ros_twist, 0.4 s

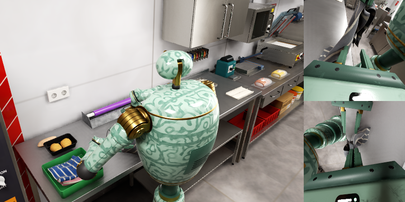R 311 -4 243, 4 0 -100, 100 7 4, 3. L 306 48 135, -26 -90 -34, -97 23 12, 37. Base. Camera -670 773 1105, 65 -59 -48, -66 -75 3

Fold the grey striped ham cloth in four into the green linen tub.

right_twist: {linear: {x: 0.000, y: 0.000, z: 0.000}, angular: {x: 0.00, y: 0.00, z: 0.00}}
right_gripper: {position: 0.005}
left_twist: {linear: {x: -0.017, y: -0.030, z: -0.003}, angular: {x: 0.00, y: 0.00, z: 0.00}}
left_gripper: {position: 0.030}
cmd_vel: {linear: {x: 0.000, y: 0.000}, angular: {z: 0.000}}
